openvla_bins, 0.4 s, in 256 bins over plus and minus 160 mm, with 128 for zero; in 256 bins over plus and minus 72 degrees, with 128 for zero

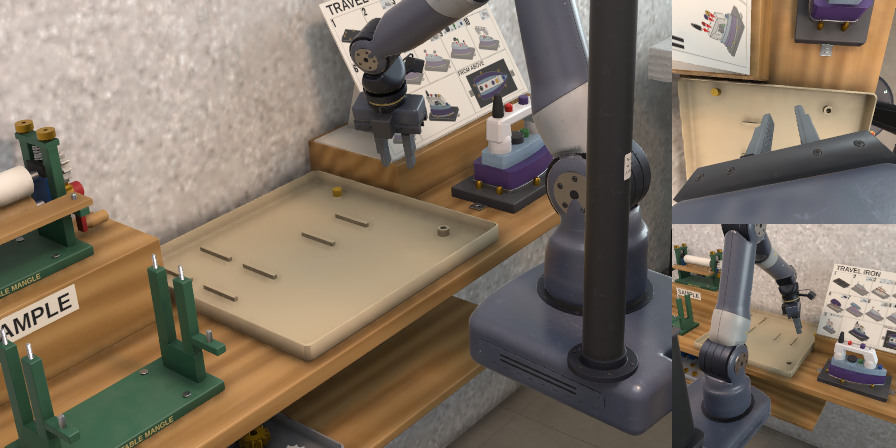R 104 -109 1873, 18 74 65, 93 9 -36, 33. Base. Camera 850, -8 -90 -44

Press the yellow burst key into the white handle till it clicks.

73 137 169 137 141 130 76 128 128 128
